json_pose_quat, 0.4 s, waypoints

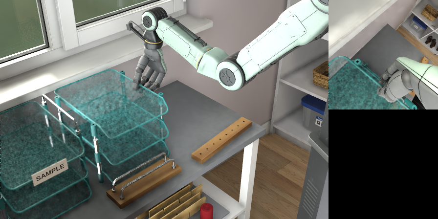R 592 370 213, -26 61 -74, 37 -65 -67, 1, tips 20 42 149, 28 63 150, 6 62 148, -17 59 146. Base. Camera -743 680 1032, 79 -24 -56, -31 -95 -3
{"arm": {"position": [0.592, 0.370, 0.213], "rotation": [0.353, -0.906, -0.226, 0.058], "gripper": 0.001, "thumb": [0.020, 0.042, 0.149], "index": [0.028, 0.063, 0.150], "middle": [0.006, 0.062, 0.148], "ring": [-0.017, 0.059, 0.146]}, "base": [0.000, 0.000, 0.000]}

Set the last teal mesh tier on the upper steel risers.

{"arm": {"position": [0.591, 0.371, 0.207], "rotation": [0.343, -0.910, -0.226, 0.059], "gripper": 0.000, "thumb": [0.020, 0.060, 0.143], "index": [0.027, 0.051, 0.145], "middle": [0.006, 0.059, 0.148], "ring": [-0.016, 0.057, 0.144]}}
